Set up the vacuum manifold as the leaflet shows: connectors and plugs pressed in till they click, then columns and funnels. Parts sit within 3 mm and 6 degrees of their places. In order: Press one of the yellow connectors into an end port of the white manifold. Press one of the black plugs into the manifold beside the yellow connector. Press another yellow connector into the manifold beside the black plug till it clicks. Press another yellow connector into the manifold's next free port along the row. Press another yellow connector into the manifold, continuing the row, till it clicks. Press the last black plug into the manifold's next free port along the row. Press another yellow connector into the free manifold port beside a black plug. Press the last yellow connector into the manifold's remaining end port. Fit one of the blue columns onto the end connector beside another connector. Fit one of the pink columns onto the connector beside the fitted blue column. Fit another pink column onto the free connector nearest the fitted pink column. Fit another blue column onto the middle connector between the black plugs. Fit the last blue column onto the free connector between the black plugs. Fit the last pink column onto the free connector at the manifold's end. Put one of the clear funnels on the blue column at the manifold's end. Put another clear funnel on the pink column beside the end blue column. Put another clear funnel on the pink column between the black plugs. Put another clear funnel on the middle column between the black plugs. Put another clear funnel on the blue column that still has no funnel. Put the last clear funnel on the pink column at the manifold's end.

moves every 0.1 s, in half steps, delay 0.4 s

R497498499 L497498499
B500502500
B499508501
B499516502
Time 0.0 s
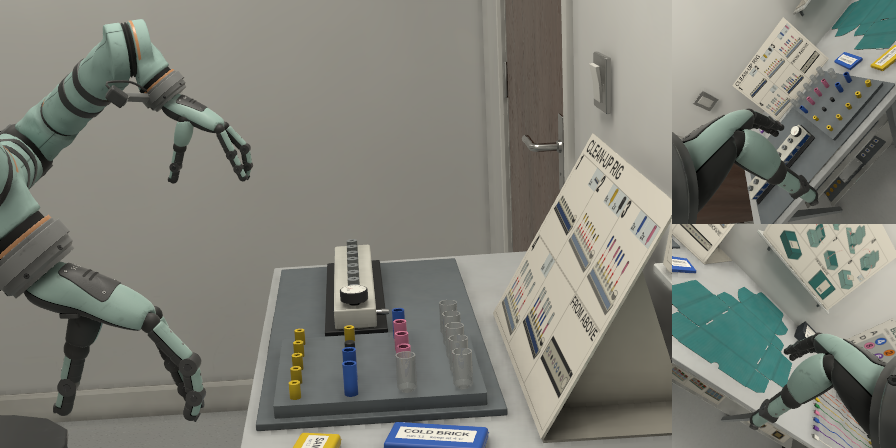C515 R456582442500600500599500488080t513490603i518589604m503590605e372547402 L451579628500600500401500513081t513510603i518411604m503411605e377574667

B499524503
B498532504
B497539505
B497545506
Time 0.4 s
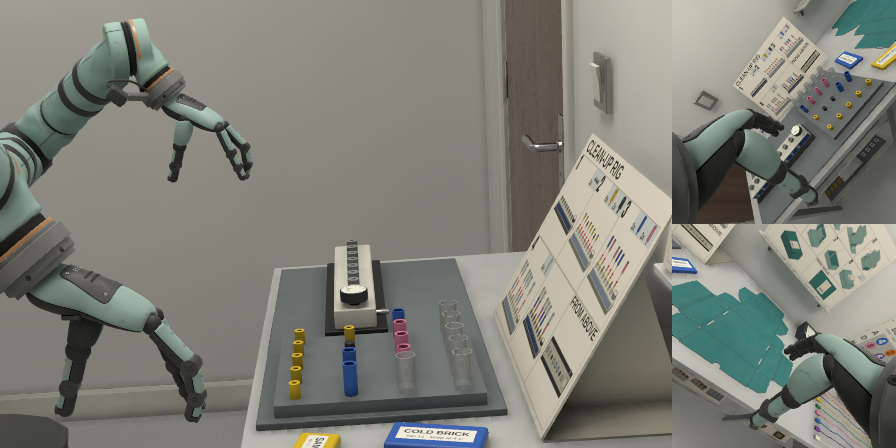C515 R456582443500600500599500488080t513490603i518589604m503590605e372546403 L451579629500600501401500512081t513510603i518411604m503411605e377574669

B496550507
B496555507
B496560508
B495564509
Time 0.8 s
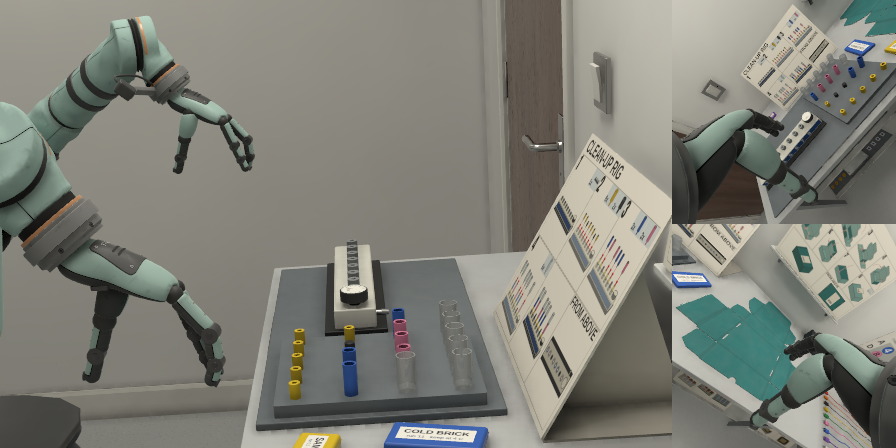C515 R458582461500600500599500489080t513490603i518589604m503590605e375547417 L451579647500600500401500511081t513510603i518411604m503411605e376574683

B495566509
B495568508
B495569509
B495568509
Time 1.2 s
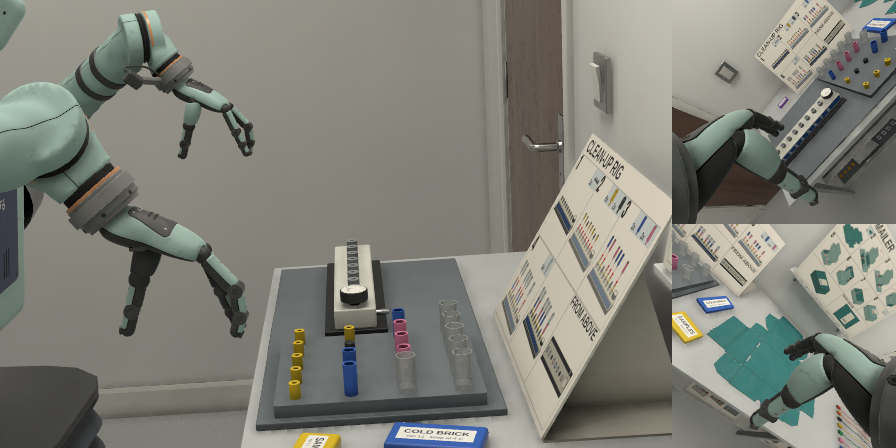C515 R461582488500600500600500492080t513490603i518589604m503590605e378546442 L449579674500600500400500509081t513510603i518411604m503411605e374574707

L497496499 B495567509
B495565508
B496562508
B496559508
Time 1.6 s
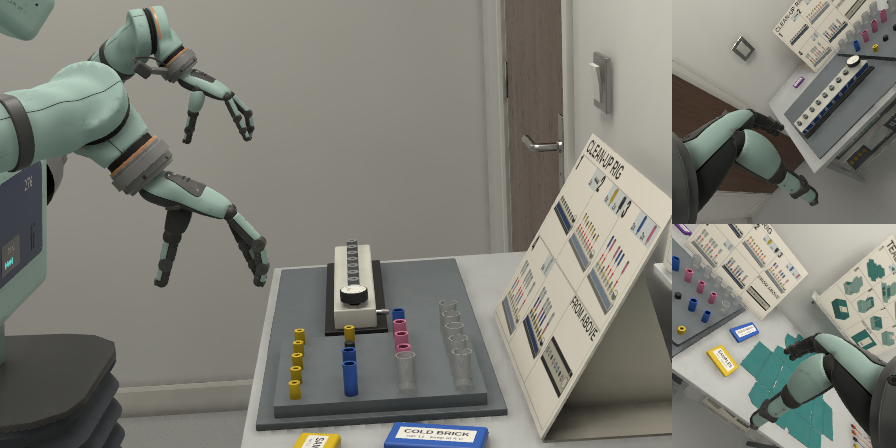C515 R463582523500600500600500494080t513490603i518589604m503590605e382546473 L447580708500600500400500506081t513510603i518411604m503411605e370574738

R498498496 B496554507
B496548506
B497542506
B498536505
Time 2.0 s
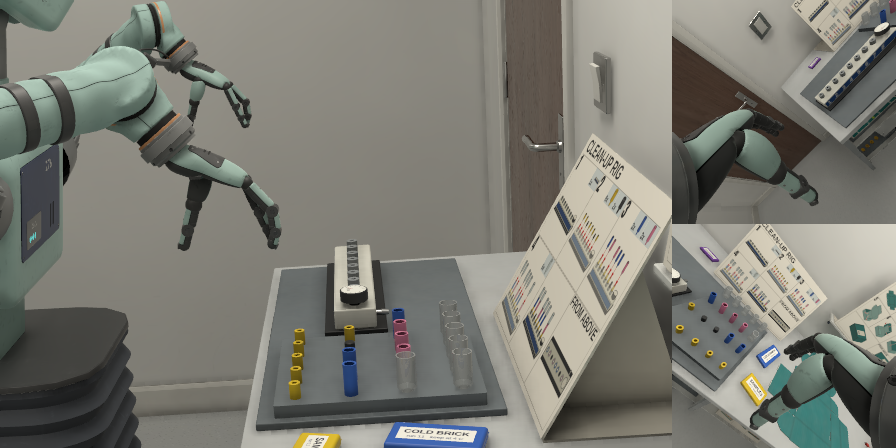C515 R465582554500600500600500497080t513490603i518589604m503590605e385546502 L444580739500600500400500503081t513510603i518411604m503411605e366574767

B498529504
B498521503
B499513501
B500506500
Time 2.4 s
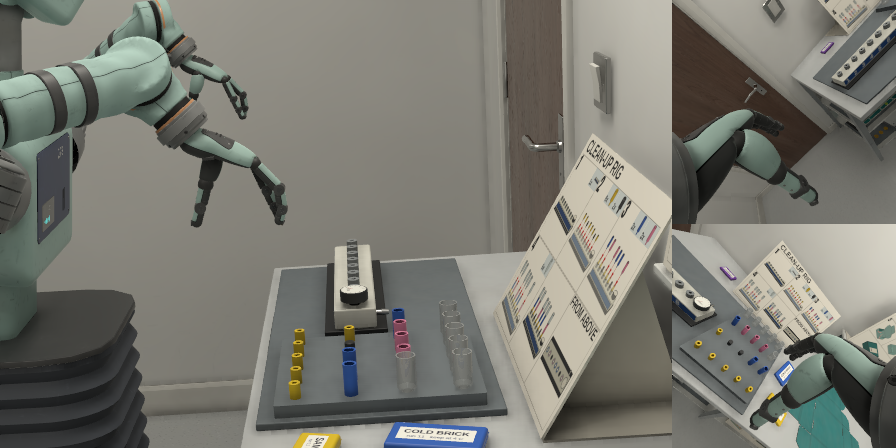C515 R466581577500600500600500499080t513490603i518589604m503590605e387546525 L440580761500600500400500501081t513510603i518411604m503411605e363574789

hold
hold
hold
hold
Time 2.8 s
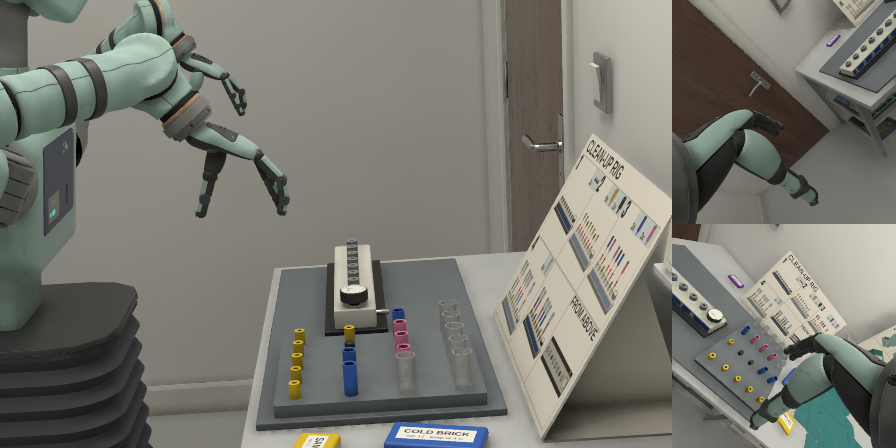C515 R466581586500600500600500499080t513490603i518589604m503590605e387546535 L439580770500600500400500501081t513510603i518411604m503411605e361574799

hold
hold
hold
hold
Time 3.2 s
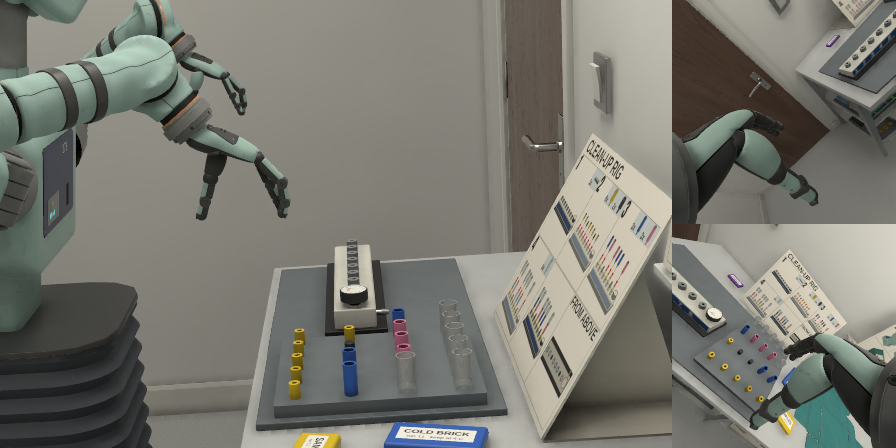C515 R466582585500600500600500499080t513490603i518589604m503590605e388547535 L440579769500600500400500501081t513510603i518411604m503411605e361574800

hold
Lt512493502i500495498m500498500
Lt538470498i502485492m500488498
Lt550444484i503478487m500474491
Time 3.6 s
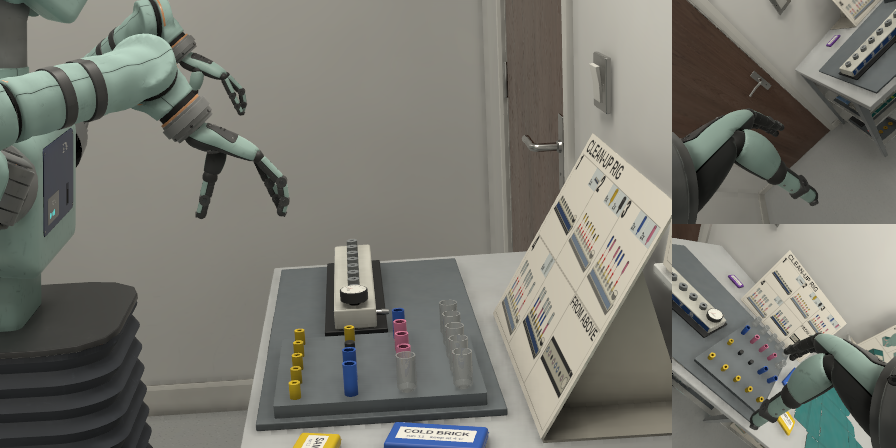C515 R466582586500600500600500499080t513490603i518589604m503590605e388547536 L439579770500600500400500501081t513510603i518411604m503411605e361574800

Lt537426467i504475481m500468484
Lt504428460i503482485m500474484
Lt485450469i502490490
Lt485475485m500494494
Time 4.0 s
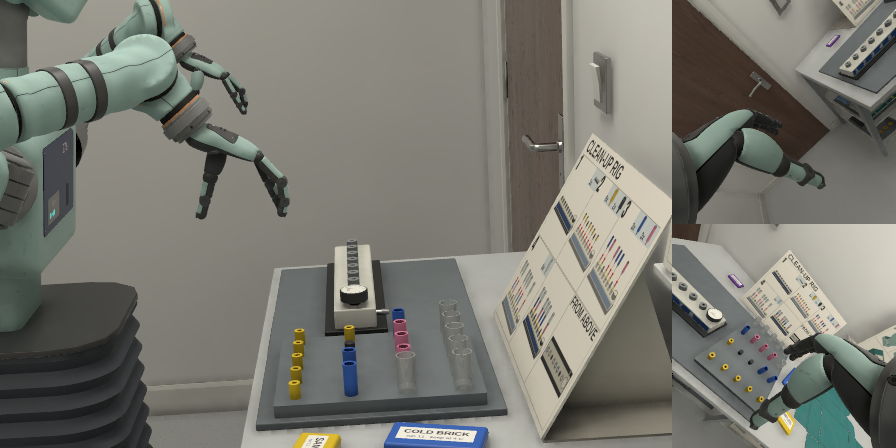C515 R466582586500600500600500499080t513490603i518589604m503590605e388547536 L440579770500600500400500501075t547487603i519400599m503399603e361574800

Lt492493496i501500499m500503503
Lt495504507i502508506m500534518
Lt490511513i502513510m501578507
Lt482516514i502518511m501587469
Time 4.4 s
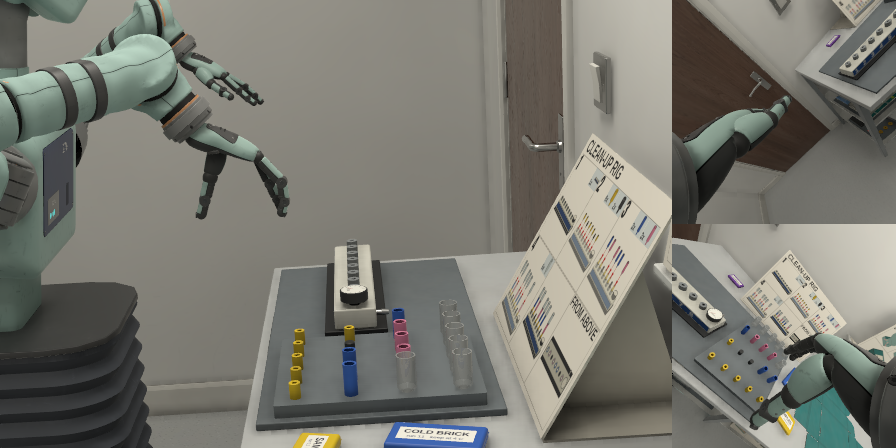C515 R466582586500600500600500499080t513490603i518589604m503590605e388547536 L440579770500600500400500501027t555419565i522384587m503373588e361574800

Lt481514510i501514507m501560452
Lt485509506i501508503
Lt493503500i500504501
Lt497502500i500499499m500500494
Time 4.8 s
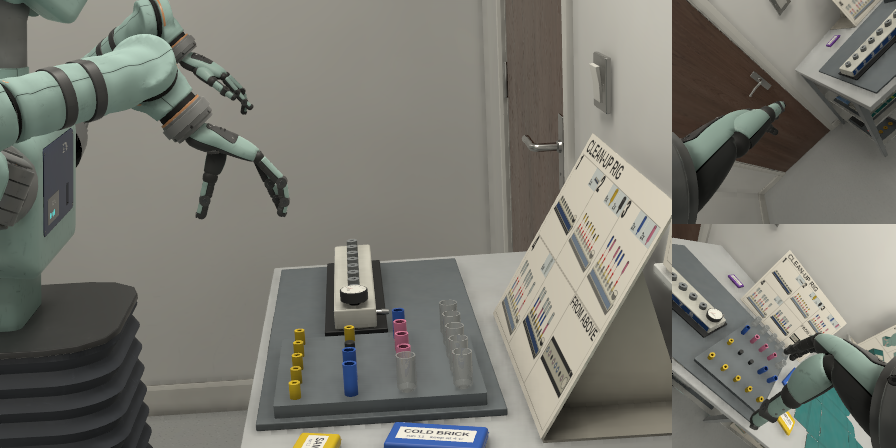C515 R466582586500600500600500499080t513490603i518589604m503590605e388547535 L439579770500600500400500501000t542425575i524399599m504446597e361574800

Lt500502500m500499495
Lt500501500
Ri501500500m501500500 Lt500501500m500500498
Ri502500500 Li501497498
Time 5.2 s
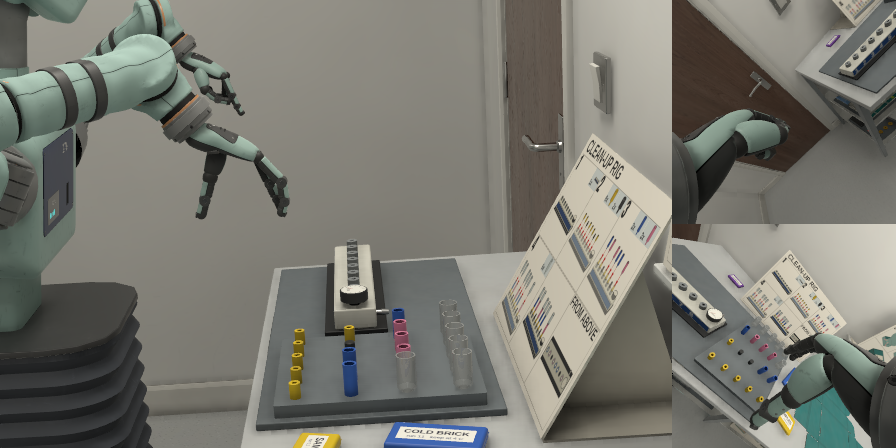C515 R466582586500600500600500499080t513490603i518589604m503590605e388547535 L439579770500600500400500501000t528432580i524411604m505467558e361574800

Rm502500500 Li501497498
Li501497498
Li500497498
Li500497498
Li500496498
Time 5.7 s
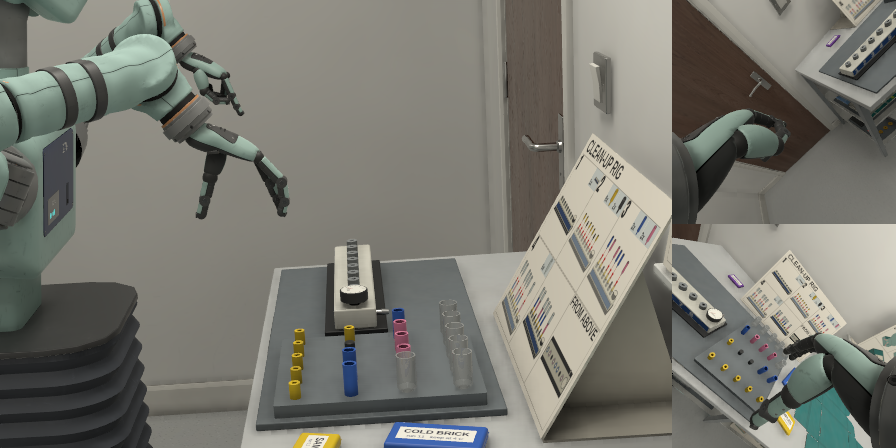C515 R466582586500600500600500499080t513490603i519589604m504590605e388547535 L440579770500600500400500501000t528434580i524411604m505466553e361574800

hold
R497498504503500501500
R494500512508500503500 Li501497498
R492504524515500504500 Li501497498
R490508538524500508500 Li501497498
R485508552535500512500 Li500497498
R481506562544502517500 Li500497498
R476502574553506523500 Li500497498
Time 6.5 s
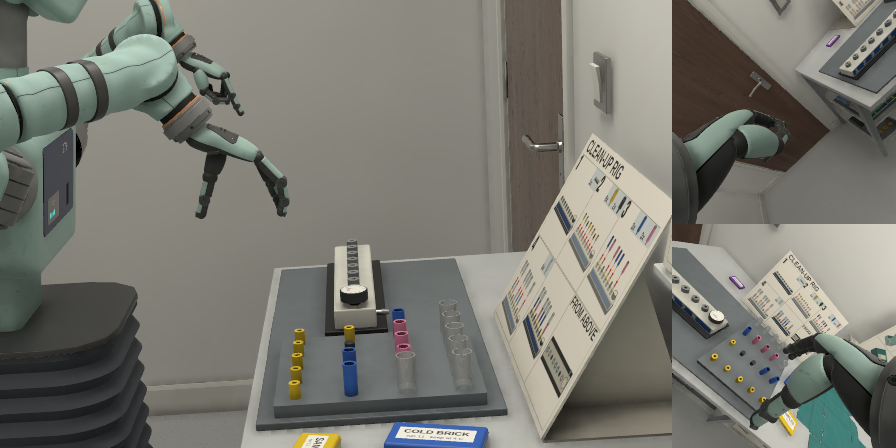C515 R465582588498600504600502499080t513490603i520589604m505590605e388547535 L440579770500600500400500501000t528434579i524411604m505466553e361574800

R471494583562510528500 Li500496498
R471484587569514533500
R472470589576518541500
R475456586583522551500
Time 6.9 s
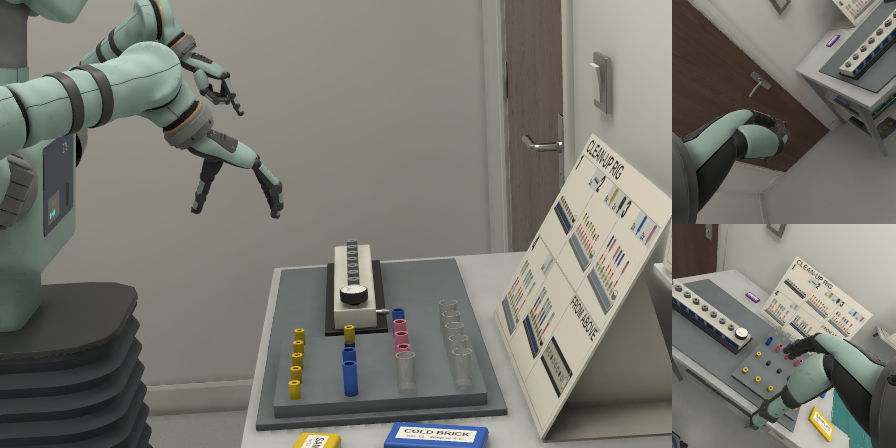C515 R462584601488594532599513500080t513490603i520589604m505590605e391548535 L440579770500600500400500501000t528434580i524411604m505466553e361574800

R483442575587528560500e516526497 Li501497498
R495432563589534570500 Li501497498
R511426546592538580500 Li501497498
R529428524592540589500 Li501497498
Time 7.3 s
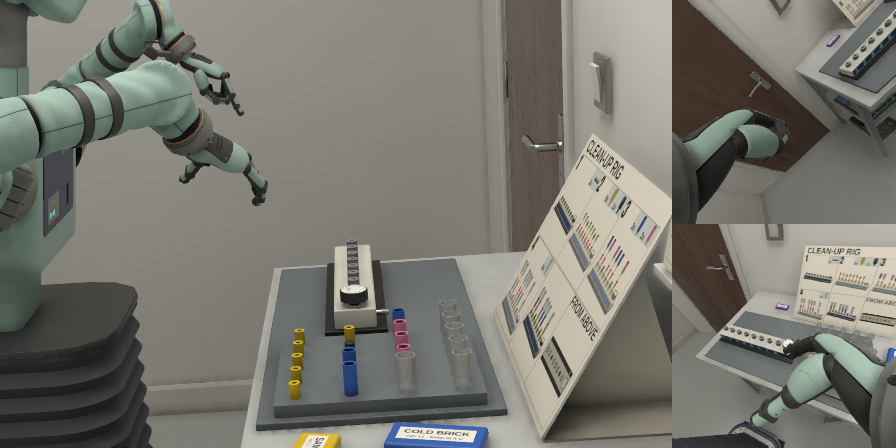C515 R455579622473558577592540503080t513490603i520589604m506590605e394551535 L439579770500600500400500501000t528434579i523411604m505466553e361574800

R546440502589542597500 Li500497498
R559454485586544600500 Li500497498
R579458462590548603500 Li500496498
R598462437594554608500
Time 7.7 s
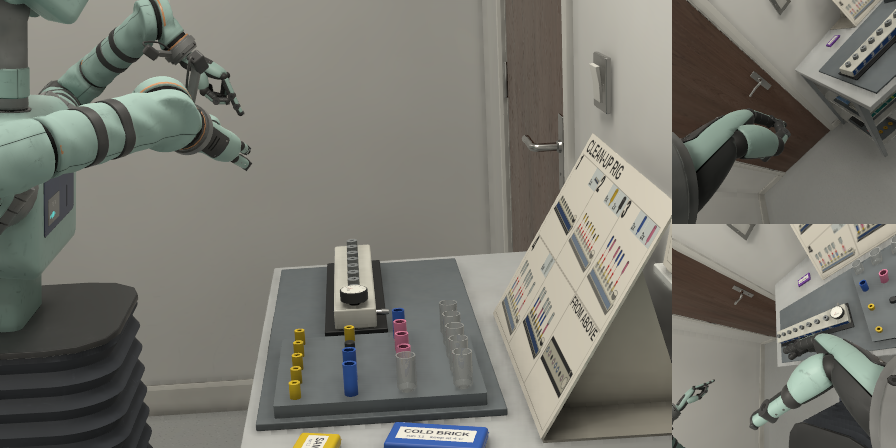C515 R456561636487482597560577523080t513490603i520589604m506590605e397558534 L440579770500600500400500501000t528434579i524411604m505466553e361574800

R603482419596556611500
R590510414596554611500e518524500 Li501497498
R565540419593552609500e519534502 Li501497498
R542562431589548606500e516530501 Li501497498
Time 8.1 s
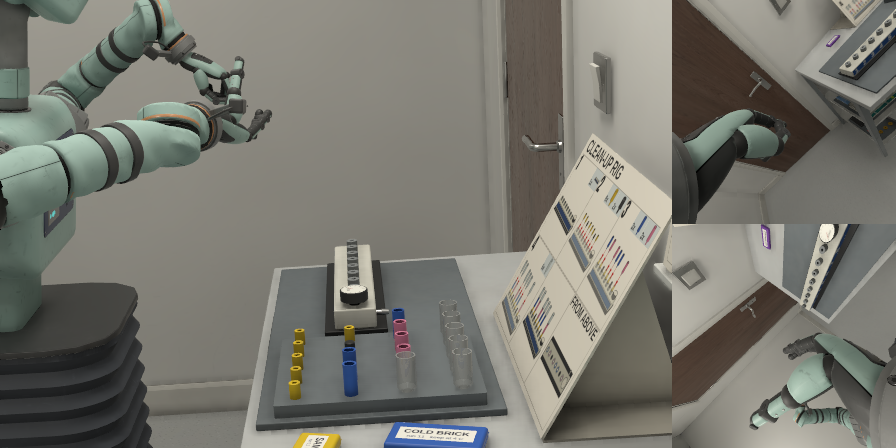C515 R471551631542439567517578560080t513490603i520589604m506590605e399563533 L439579770500600500400500501000t528434579i524411604m505466553e361574800

R518576445585544601500e515526504 Li500497498
R496578460576542597500e516524506 Li500497498
R477574476567538592500e513518505 Li500497498
R463568487559536585500e514516506 Li501496498
